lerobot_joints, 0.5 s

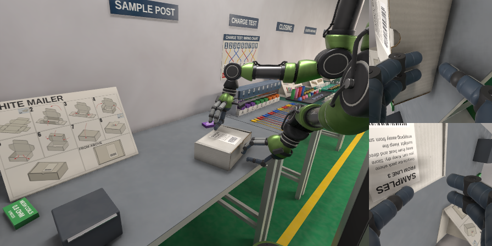R joints -6 -5 94 8 -83 -79, 451 -66 127, 12 74 -66, 1 66 75, 39, tips 0 -29 146, 12 27 147, -12 27 147. L joints -75 -14 82 -20 -65 83, 298 -28 41, 85 -1 -52, -52 0 -85, 19, tips 0 18 145, 12 -18 147, -12 -18 147. Torso joints 829. Base. Camera 200 674 432, 44 -82 -37, -88 -47 0
{"right_j1.pos": -6.0, "right_j2.pos": -5.1, "right_j3.pos": 93.6, "right_j4.pos": 7.7, "right_j5.pos": -82.8, "right_j6.pos": -79.2, "right_grip.pos": 31, "right_thumb_x.pos": 0.0, "right_thumb_y.pos": -28.7, "right_thumb_z.pos": 145.5, "right_index_x.pos": 11.5, "right_index_y.pos": 27.2, "right_index_z.pos": 146.7, "right_middle_x.pos": -11.5, "right_middle_y.pos": 27.2, "right_middle_z.pos": 146.7, "left_j1.pos": -75.5, "left_j2.pos": -13.6, "left_j3.pos": 82.3, "left_j4.pos": -19.7, "left_j5.pos": -64.7, "left_j6.pos": 82.6, "left_grip.pos": 15, "left_thumb_x.pos": 0.0, "left_thumb_y.pos": 18.5, "left_thumb_z.pos": 145.1, "left_index_x.pos": 11.5, "left_index_y.pos": -18.1, "left_index_z.pos": 146.6, "left_middle_x.pos": -11.5, "left_middle_y.pos": -17.9, "left_middle_z.pos": 146.6, "t1.pos": 829.0, "forward.pos": 0.0, "left.pos": 0.0, "turn_left.pos": 0.0}

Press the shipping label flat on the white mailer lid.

{"right_j1.pos": -7.0, "right_j2.pos": -3.3, "right_j3.pos": 87.8, "right_j4.pos": 8.3, "right_j5.pos": -81.8, "right_j6.pos": -73.3, "right_grip.pos": 31, "right_thumb_x.pos": 0.0, "right_thumb_y.pos": -29.1, "right_thumb_z.pos": 145.9, "right_index_x.pos": 11.5, "right_index_y.pos": 27.6, "right_index_z.pos": 146.8, "right_middle_x.pos": -11.5, "right_middle_y.pos": 27.6, "right_middle_z.pos": 146.8, "left_j1.pos": -71.3, "left_j2.pos": -14.2, "left_j3.pos": 82.8, "left_j4.pos": -18.4, "left_j5.pos": -61.9, "left_j6.pos": 72.0, "left_grip.pos": 16, "left_thumb_x.pos": 0.0, "left_thumb_y.pos": 19.5, "left_thumb_z.pos": 145.4, "left_index_x.pos": 11.5, "left_index_y.pos": -18.5, "left_index_z.pos": 147.1, "left_middle_x.pos": -11.5, "left_middle_y.pos": -18.4, "left_middle_z.pos": 146.4, "t1.pos": 828.9, "forward.pos": -0.1, "left.pos": 0.0, "turn_left.pos": 0.0}
